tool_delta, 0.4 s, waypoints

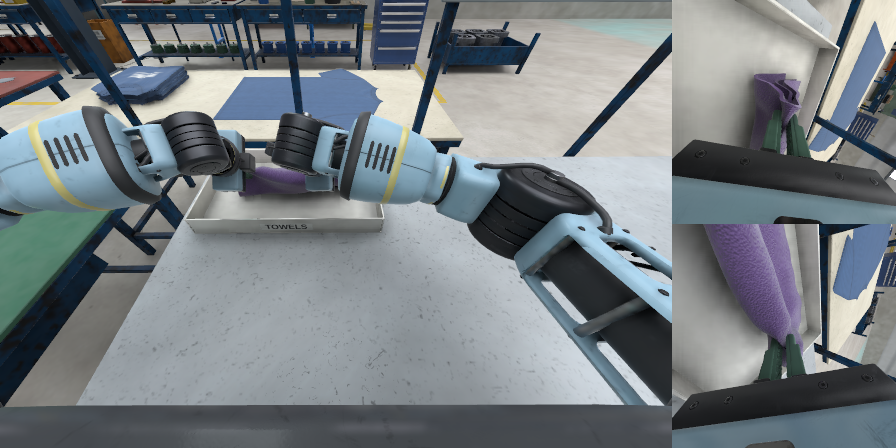R -10 325 438, 21 71 67, 0 -69 73, 8. L -213 330 440, -5 73 68, 0 -68 73, 9. Base. Head 0 50. Camera 419, 0 77 64, 100 0 0

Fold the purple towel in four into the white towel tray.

R499488500501502500498 L500487500501501501496 B500500500
